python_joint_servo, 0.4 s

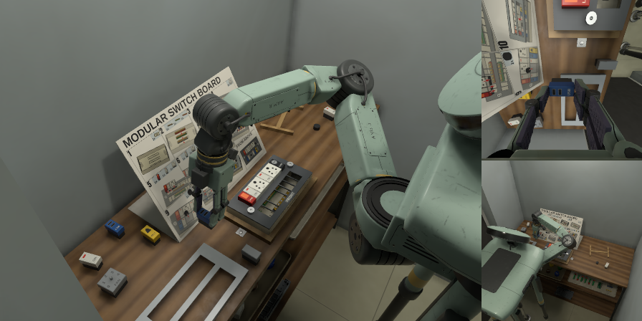R joints 55 112 -69 122 -58 85 162, 581 122 929, 1 18 -98, -100 0 -1, 44. Torso joints 562. Base. Camera 235 497 1566, 41 -60 -69, -82 -57 1
arm.servo_j([0.965, 1.951, -1.210, 2.136, -1.012, 1.477, 2.828])
arm.gripper.move(0.044)
torso.move(0.562)
base.move(0.000, 0.000, 0.000)

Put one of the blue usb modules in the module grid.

arm.servo_j([1.286, 1.872, -1.081, 2.299, -0.942, 1.552, 2.698])
arm.gripper.move(0.033)
